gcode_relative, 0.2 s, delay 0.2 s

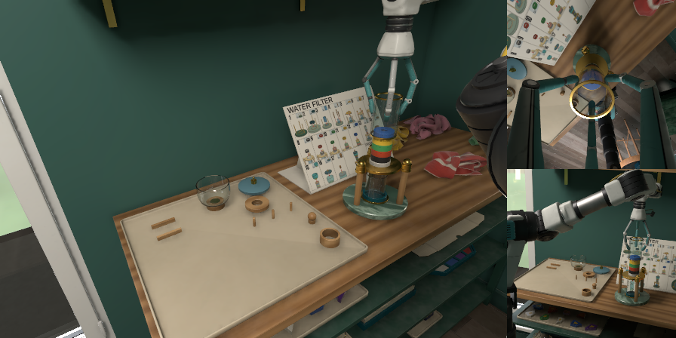R 85 -714 291, 0 0 -100, -81 58 0, 63, tips 0 -37 199, 33 19 199, -33 20 199. Base. Camera 225 164 575, 23 -85 -47, -97 -23 -6

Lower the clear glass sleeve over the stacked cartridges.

G91 G1 X-0.1 Y0.2 Z-22.8 A0.0 B0.0 C0.0 S48.2
